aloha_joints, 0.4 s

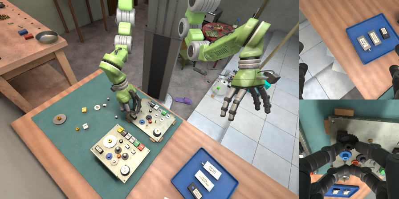R joints -19 7 44 64 66 -126 -99, 542 58 919, 8 41 -91, -98 19 0, 15, tips 18 -14 147, 18 16 147, -18 5 143, -18 -5 144. L joints 31 -17 83 74 42 -124 135, 509 469 1120, 53 36 -77, 56 -83 0, 126, tips 18 74 147, 18 -74 147, -18 -74 147, -18 74 147. Torso joints 713. Base. Camera 886 219 1518, -58 -16 -80, -35 93 8
[0.549, -0.294, 1.454, 1.284, 0.725, -2.170, 2.362, 1.00, 0.018, 0.074, 0.147, 0.018, -0.074, 0.147, -0.018, -0.074, 0.147, -0.018, 0.074, 0.147, -0.333, 0.117, 0.771, 1.116, 1.149, -2.194, -1.726, 0.12, 0.018, -0.014, 0.147, 0.018, 0.016, 0.147, -0.018, 0.005, 0.143, -0.018, -0.005, 0.144, 0.713, 0.000, 0.000, 0.000]

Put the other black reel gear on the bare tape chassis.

[0.550, -0.295, 1.454, 1.284, 0.727, -2.170, 2.362, 1.00, 0.018, 0.074, 0.147, 0.018, -0.074, 0.147, -0.018, -0.074, 0.147, -0.018, 0.074, 0.147, -0.501, 0.291, 0.672, 0.991, 1.036, -2.051, -1.713, 0.00, 0.018, 0.002, 0.139, 0.018, -0.007, 0.135, -0.018, -0.010, 0.135, -0.018, 0.010, 0.135, 0.713, 0.000, 0.000, 0.000]
